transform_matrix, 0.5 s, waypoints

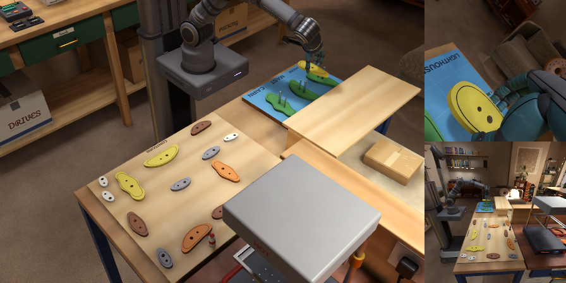R 488 178 108, -1 -1 -100, -11 99 -1, 39, tips 13 13 105, 18 66 105, 3 65 105. Base. Camera 1191 -889 916, -56 47 -69, 66 75 -2
matrix: -0.994 -0.113 -0.005 0.488 -0.113 0.994 -0.008 0.178 0.006 -0.008 -1.000 0.108; gripper: 0.039; thumb: 0.013 0.013 0.105; index: 0.018 0.066 0.105; middle: 0.003 0.065 0.105
base: 0.000 0.000 0.000

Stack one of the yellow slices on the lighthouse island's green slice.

matrix: -0.986 -0.168 -0.002 0.496 -0.168 0.986 -0.001 0.245 0.003 -0.001 -1.000 0.100; gripper: 0.025; thumb: 0.014 0.031 0.101; index: 0.017 0.054 0.103; middle: 0.004 0.060 0.104
